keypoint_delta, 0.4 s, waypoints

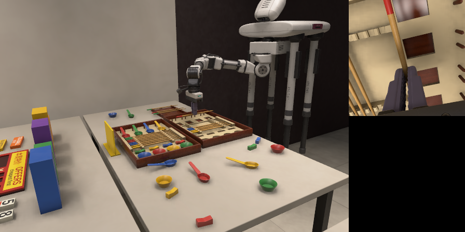R 96 415 1387, 0 100 1, -45 -1 90, 6. Base. Camera 492, -1 30 95, 100 4 0

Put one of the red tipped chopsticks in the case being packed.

R541512436500500505504500495
